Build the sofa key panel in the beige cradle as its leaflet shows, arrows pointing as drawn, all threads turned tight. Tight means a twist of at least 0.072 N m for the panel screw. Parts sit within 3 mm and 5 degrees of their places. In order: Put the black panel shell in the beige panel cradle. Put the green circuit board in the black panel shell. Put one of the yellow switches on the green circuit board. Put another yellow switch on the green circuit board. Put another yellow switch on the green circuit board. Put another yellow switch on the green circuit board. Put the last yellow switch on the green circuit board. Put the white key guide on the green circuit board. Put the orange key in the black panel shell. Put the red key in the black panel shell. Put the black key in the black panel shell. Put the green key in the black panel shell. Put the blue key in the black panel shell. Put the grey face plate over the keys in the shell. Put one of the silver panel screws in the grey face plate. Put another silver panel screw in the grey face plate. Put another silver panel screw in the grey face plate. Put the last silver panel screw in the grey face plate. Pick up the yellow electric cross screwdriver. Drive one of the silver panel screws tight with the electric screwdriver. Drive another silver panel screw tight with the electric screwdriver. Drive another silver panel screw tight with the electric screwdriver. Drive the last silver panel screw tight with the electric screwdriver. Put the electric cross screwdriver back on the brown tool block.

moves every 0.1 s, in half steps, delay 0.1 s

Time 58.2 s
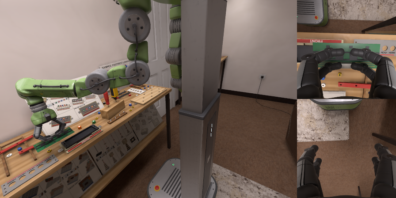C525 R595674506500600499422500563126t518426647i518574647m482574647r482426647e551571458 L375599378515598487438499421011t518515629i518488627m482482630r482518630e449537384

hold
hold
hold
hold
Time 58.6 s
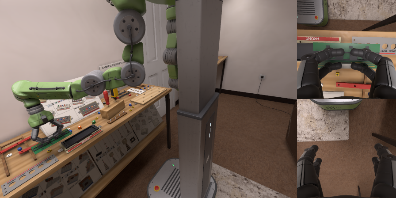C525 R593674506501600500422501563126t518426647i518574647m482574647r482426647e550571459 L372601378517598487438500422011t518515629i518488627m482482630r482518630e448537384

L521502497
hold
L515508496
R504502497 L515506496
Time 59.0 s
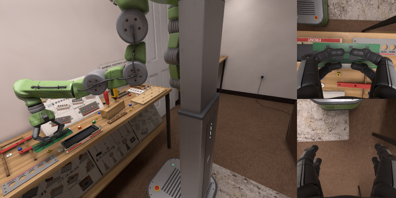C525 R594674506501600500422501563126t518426647i518574647m482574647r482426647e551571459 L373600378516598487438500421011t518515629i518488627m482482630r482518630e448537384

hold
hold
hold
hold
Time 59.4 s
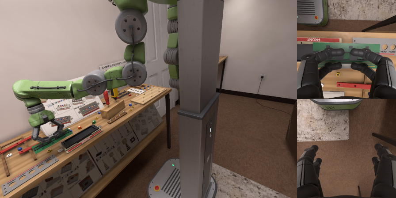C525 R594674506501600500422501563126t518426647i518574647m482574647r482426647e550571458 L373600377516598487438500422011t518515629i518488627m482482630r482518630e448537384

hold
hold
hold
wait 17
L520506500
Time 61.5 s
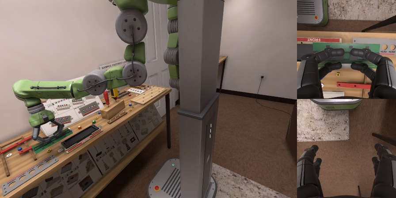C525 R594674506501600500422501563126t518426647i518574647m482574647r482426647e550571459 L373600378516598487438500422011t518515629i518488627m482482630r482518630e448537384

L533514515
L547526535501500498500
L561540553500500496500
L572550564
